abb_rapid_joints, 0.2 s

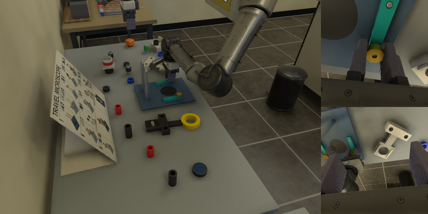R joints 80 29 -80 106 83 -97 76, 489 -83 296, 0 0 -100, 0 -100 0, 94. L joints 37 25 -79 114 41 -95 86, 325 46 46, 0 0 -100, 6 -100 0, 23. Torso joints 390. Base. Camera 645 1016 694, -21 -74 -64, -96 27 -1
T_ROB_R: MoveAbsJ [79.9,29.0,-80.1,105.8,82.7,-97.1,75.6], vmax, fine, tool0;
T_ROB_R: g_MoveTo 94.0;
T_ROB_L: MoveAbsJ [37.3,25.1,-79.3,114.3,41.3,-95.4,85.6], vmax, fine, tool0;
T_ROB_L: g_MoveTo 22.7;
Set_torso [389.6];
Set_base [0.0,0.0,0.0];

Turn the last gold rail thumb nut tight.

T_ROB_R: MoveAbsJ [79.9,29.1,-80.1,105.9,82.8,-97.2,75.6], vmax, fine, tool0;
T_ROB_L: MoveAbsJ [42.9,25.8,-85.7,114.3,44.6,-91.4,60.8], vmax, fine, tool0;
T_ROB_L: g_MoveTo 19.7;
